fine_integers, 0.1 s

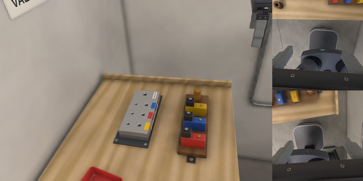R 410 -174 261, 0 0 -100, 0 -100 0, 110. L 358 119 328, 0 0 -100, 0 -100 0, 110. Base. Camera 494 484 540, 32 -74 -60, -94 -33 -10
40997,-17432,26138,-31410,8,14,11000,35833,11850,32824,-31414,-6,11,11000,0,0,0

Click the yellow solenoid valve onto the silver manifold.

41010,-17456,26174,-31410,8,14,11000,35853,11825,32869,-31414,-6,11,11000,0,0,0
